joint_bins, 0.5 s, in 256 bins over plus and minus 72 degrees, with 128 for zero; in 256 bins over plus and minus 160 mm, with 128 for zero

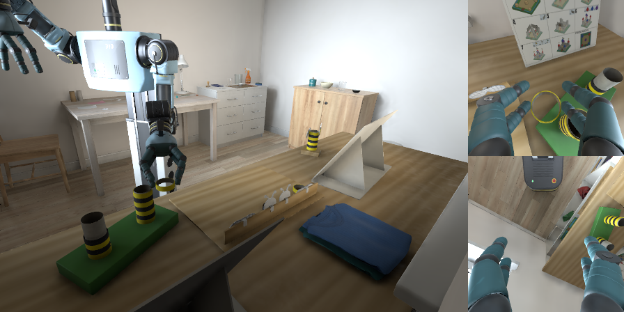R joints 130 1 -114 67 -45 88 147, 474 29 425, 0 0 -100, 0 100 0, 112, tips 19 -66 131, 19 66 131, -19 66 131, -19 -66 131. L joints -1 -3 30 120 -7 -66 94, 477 481 173, 64 46 -62, 58 -81 0, 47, tips 19 31 131, 19 -32 131, -19 -32 132, -19 32 132. Torso joints 741. Base. Camera 959 823 478, -88 -28 -39, -32 95 3

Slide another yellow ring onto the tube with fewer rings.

128 128 128 128 128 128 128 255 128 128 128 128 128 128 128 128 128 128 128 128 160 124 112 98 102 126 141 108 128 128 128 128 128 128 128 128 128 128 127 127 128 128 128 128
